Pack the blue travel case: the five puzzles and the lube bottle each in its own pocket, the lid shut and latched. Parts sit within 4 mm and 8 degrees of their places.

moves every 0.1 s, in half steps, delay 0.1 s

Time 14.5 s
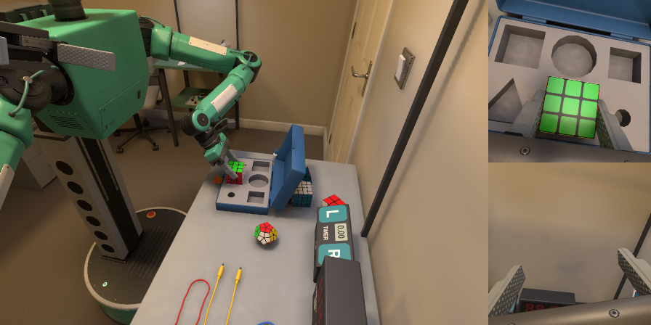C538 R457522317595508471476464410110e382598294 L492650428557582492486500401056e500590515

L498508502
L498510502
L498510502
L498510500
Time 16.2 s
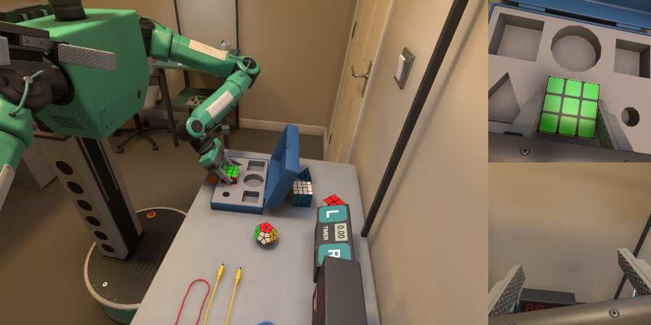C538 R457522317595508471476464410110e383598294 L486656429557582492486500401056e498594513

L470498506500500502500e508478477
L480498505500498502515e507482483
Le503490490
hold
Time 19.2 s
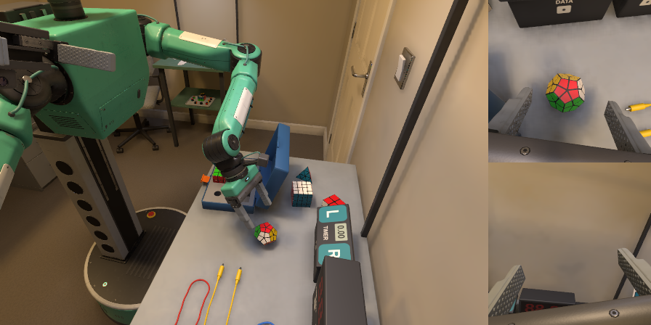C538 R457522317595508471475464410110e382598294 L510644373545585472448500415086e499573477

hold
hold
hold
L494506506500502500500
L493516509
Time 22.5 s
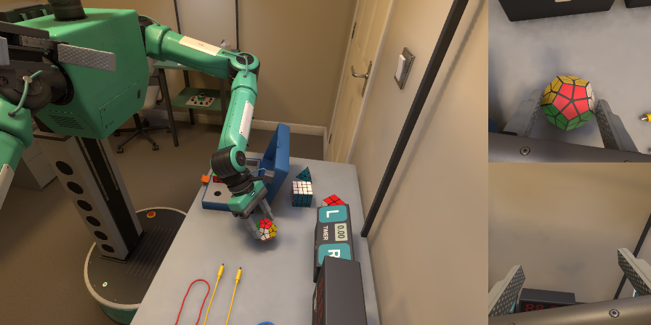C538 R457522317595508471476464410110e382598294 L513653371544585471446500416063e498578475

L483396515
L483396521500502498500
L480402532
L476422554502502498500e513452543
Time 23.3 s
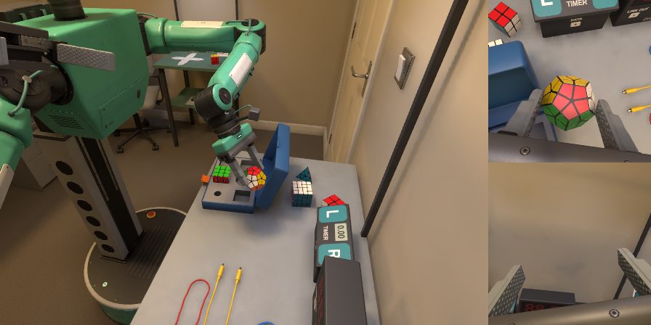C538 R457522317595508471476464410110e383598294 L504620388545585471444501417063e504557493

L480498606502508500500e503492602
L482496608502510502500e496490605
L484500605500512502500e490492613
L491524591498514502500
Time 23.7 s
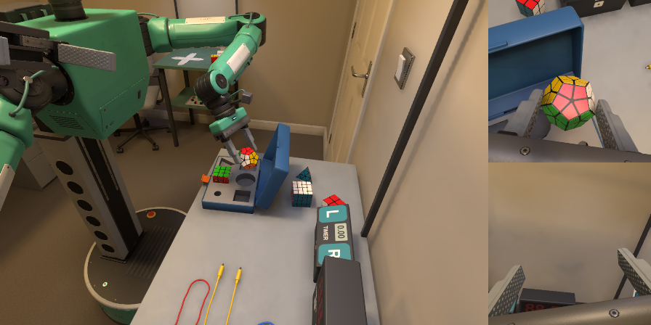C538 R457522317595508471476464410110e382598293 L500620411543585469438502421063e504556515

L495552573496514502500
L499584546498510502500
L500594522e493558521
L499590508500502500500e496554502
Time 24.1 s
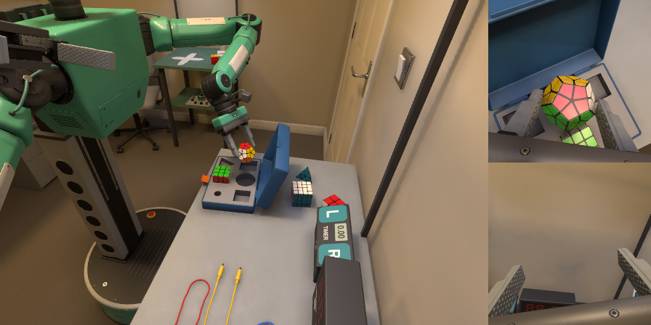C538 R457522318595508471476464410110e383598294 L499630426538585463431499427063e501563533

L496576504e496550498
L498552504e498532498
L498532504
L498512502
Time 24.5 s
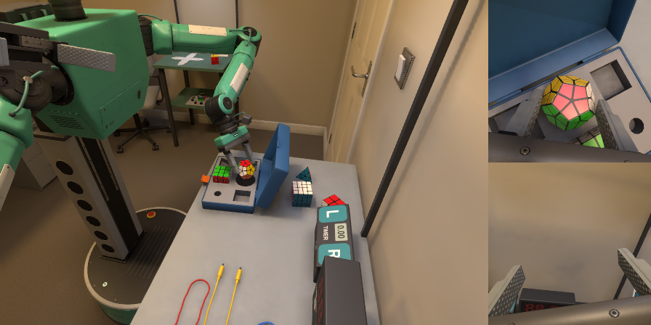C538 R457522317595508471476464410110e382598294 L499647427538585463431500428063e501573533

hold
L498498502
hold
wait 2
L498500502
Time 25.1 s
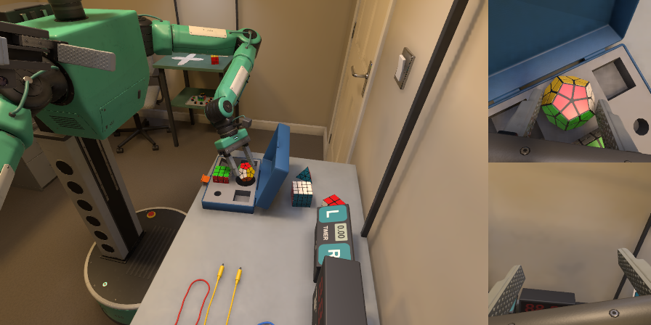C538 R457522317595508471476464410110e382598294 L499649427538585463431500428063e500574533

L498502502498500502500
L498506500
L498508502
L498508502
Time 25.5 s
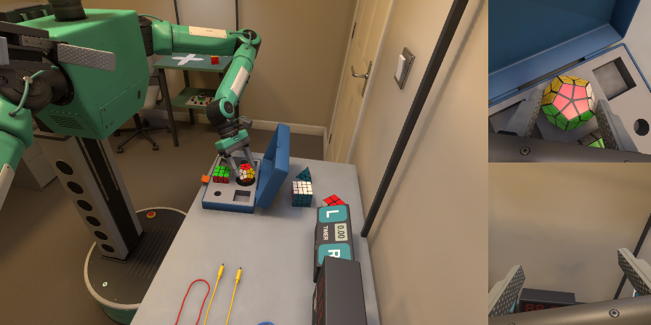C538 R457522317595508471476464410110e382598294 L499650427537585463431498428063e500574533

L498508502
L498510502
L500510502
L500510502
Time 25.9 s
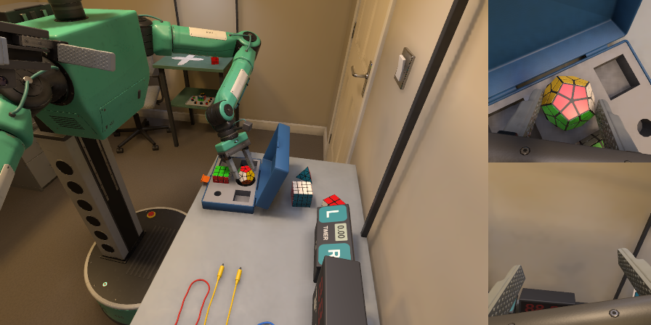C538 R457522317595508471476464410110e382598294 L499652427537585463431498428063e500576533

L498510502
L498510502
L498508502
L498508502
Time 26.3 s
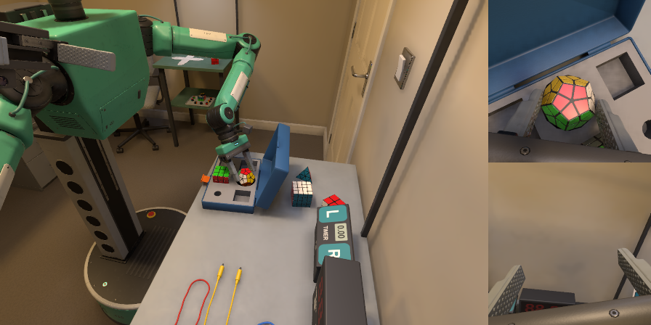C538 R457522317595508471476464410110e382598294 L499655427537585463431498428063e500578533

L498510502
L498508502500500500510
hold
hold
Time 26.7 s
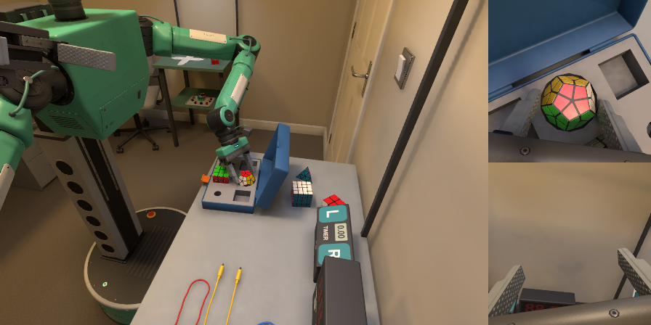C538 R457522317595508471476464410110e382598294 L499657427537585463431499428068e499580533

hold
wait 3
L500486502e504484498
L500468502
L500440500
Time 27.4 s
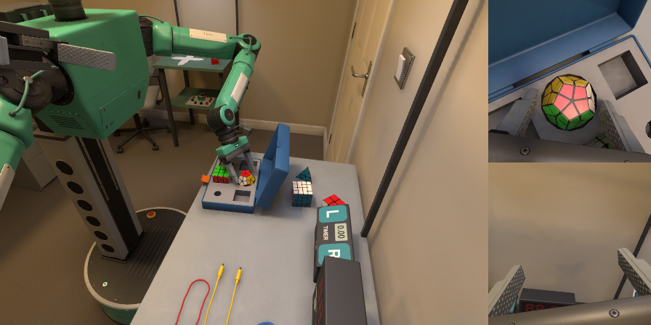C538 R457522317595508471476464410110e382598294 L499655427537585463431499428073e500579533

L500418502500500500509e506446506
L504400502e506430506
L506392500502498502500e505432508
Re500500502 L506392500502496502500e502430502
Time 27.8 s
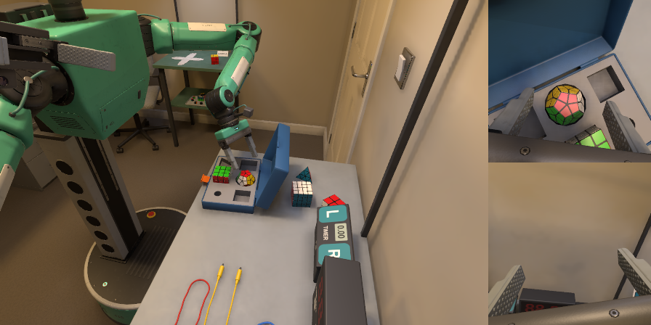C538 R457522317595508471476464410110e382598293 L500637427537585463431498428082e501568534

L508392497502496502500e500428496
L514394493504492506500e499426488
L521400488507488508500e500432478
L533426480511482511500e505448458
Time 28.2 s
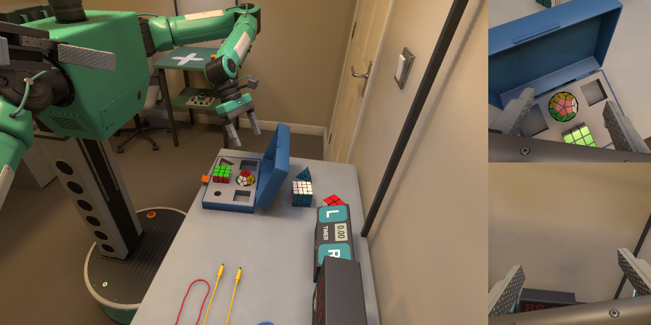C538 R457522317595508471475464410110e382598293 L503614425536587467435498424082e501552534

L540460475513476517500e510472441
L552486472516474521500
L562502475516474521500
L571514483514476523500
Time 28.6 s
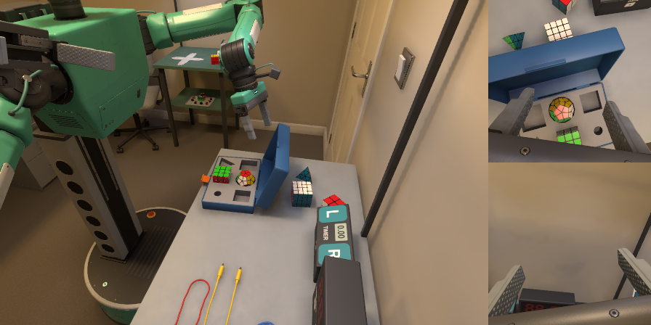C538 R457522317595508471475464410110e383598294 L511606420530593480447499415082e503544523

L579520486512478527500
L583522488512478527500
L581524488510478525500
L571524485508476525500
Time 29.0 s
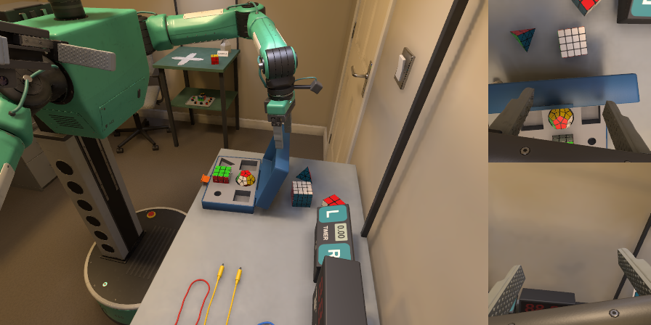C538 R457522317595508471475464410110e383598294 L530611416510599495464499407082e504548511

L561526484508474524500
L549536482506472522500
L539552483503472520500
L529576486503478514500
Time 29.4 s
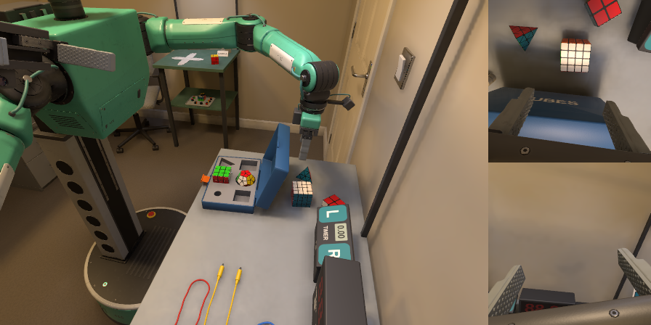C538 R457522317595508471475464410110e383598294 L542617413494600500481499402082e504555496

L519592491503486508500
L508594495
L502580500500498500500
L500556502500498500500
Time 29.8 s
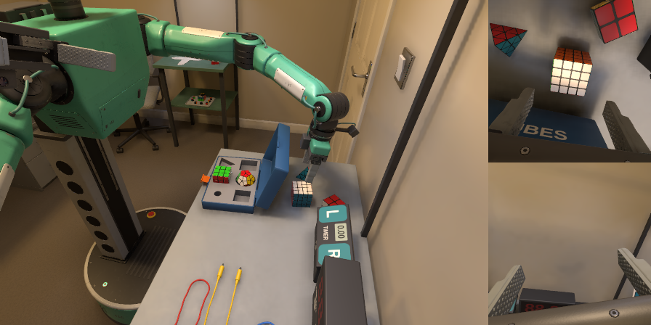C538 R457522317595508471476464410110e383598294 L547638410486599501492500400082e502567485

L498534502
L498514502
hold
hold
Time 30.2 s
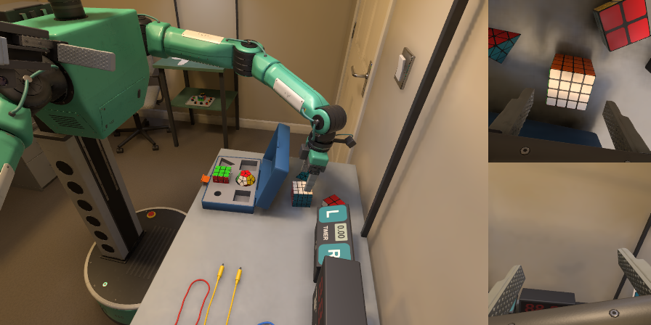C538 R457522317595508471476464410110e383598294 L547645410485599501493500400082e501572483

L496506502
L496516502
L492534503498500498500
L492546503498498498500
L492548505
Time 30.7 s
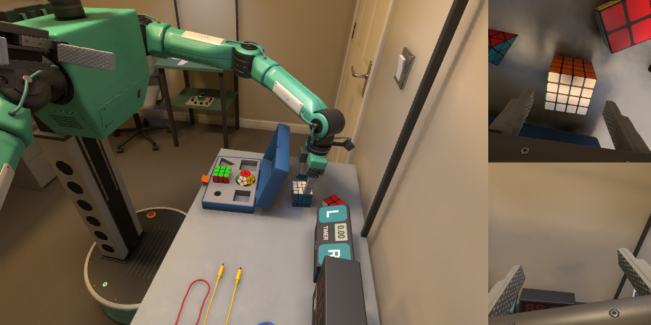C538 R457522317595508471476464410110e383598294 L546649410486599501493500400082e501574484

L492540503500500500495
L494526502
L494514502500500500496
L496504502
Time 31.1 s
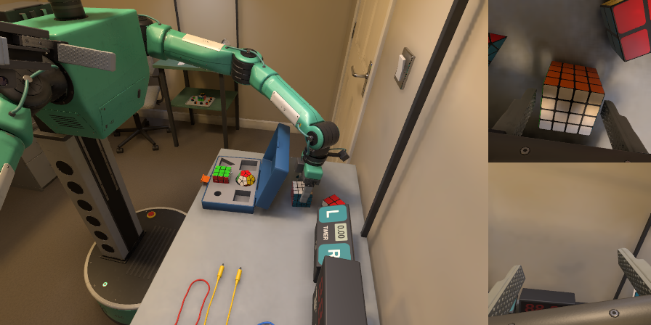C538 R457522317595508471476464410110e383598294 L545658410486599501494500400077e500579483

hold
L498498502500500498495
hold
L498498502500500500495
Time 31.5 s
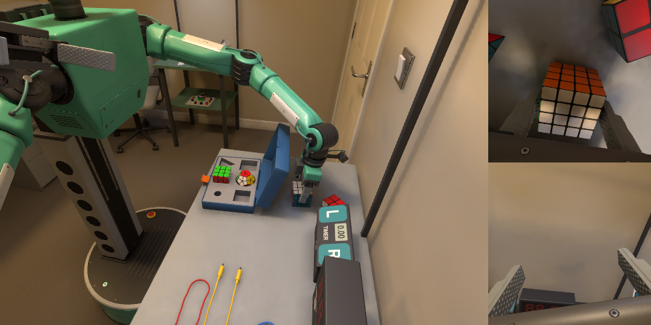C538 R457522317595508471476464410110e383598294 L545659410486599501494500400067e500579483

hold
L498498502500500500495
hold
L498496502498500500495
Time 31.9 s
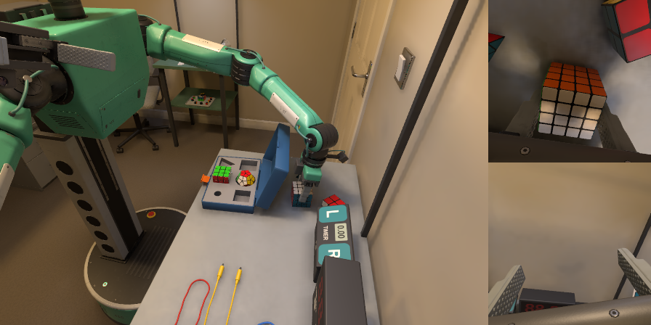C538 R457522317595508471476464410110e383598294 L545659410486599501494500400060e500579482

hold
L498498502500500500500
hold
hold
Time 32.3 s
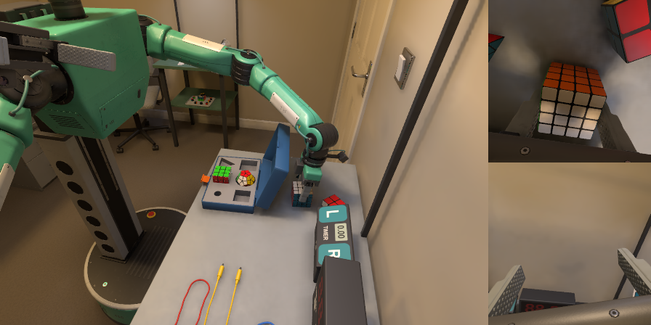C538 R457522317595508471476464410110e383598294 L545659410486599500494499400060e500579483

hold
hold
L500484504
L502466506
L507440508
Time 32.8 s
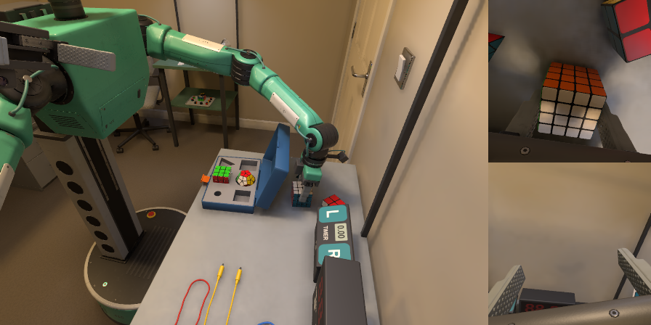C538 R457522317595508471476464410110e383598294 L545658410486599501494500400060e500579483

L509418511500502500500
L513400513
L513392513500502500500
L509390513500504500500
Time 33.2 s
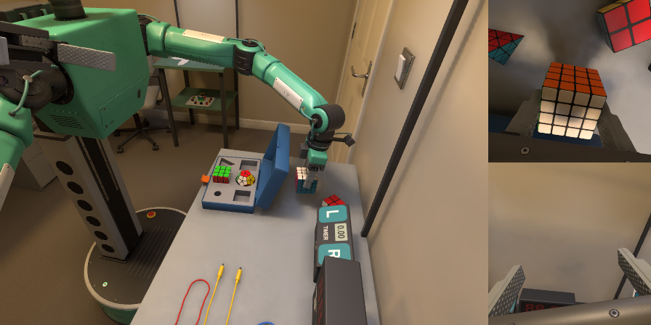C538 R457522317595508471476464410110e383598294 L547645411486599501493500400060e502570486

L509392517500506500500
L507390520500510500500
L501392520500514500500
L494402525500522500500
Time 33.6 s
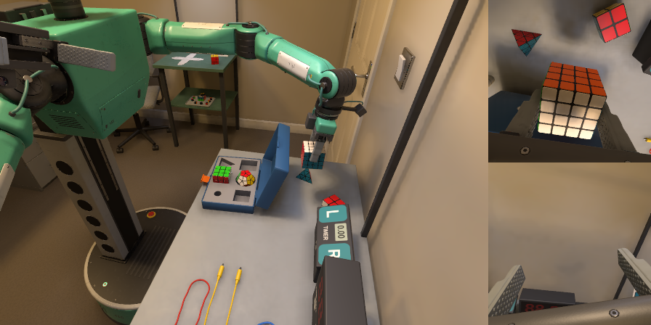C538 R457522317595508471476464410110e383598294 L550619414487599501488500401060e503558490

L486418529500528502500
L476446530500534502500
L468474528502536500500
L464492529502538500500
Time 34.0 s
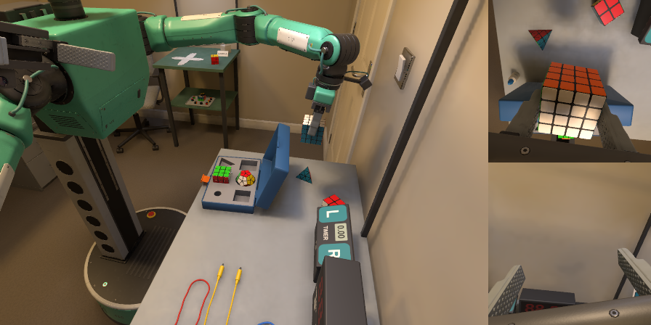C538 R457522317595508471476464410110e383598294 L547602419487599504469499405060e504549496

L462498529500538500500
L458500529498536500500
L456500531498536500500e501494538
L454502533500536500500
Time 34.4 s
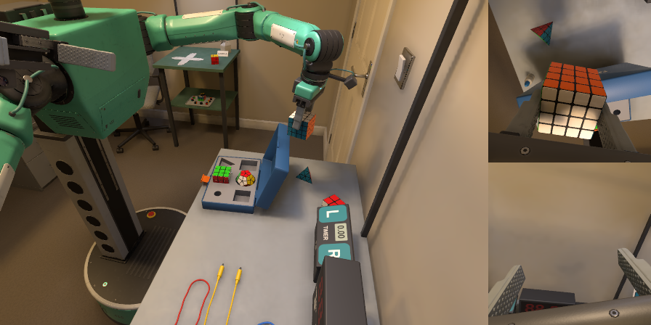C538 R457522317595508471476464410110e383598294 L540601424489599507446500416060e504548505

L452504534500536500500
L452504534498538502500
L452504534498538502500
L454504531500536502500
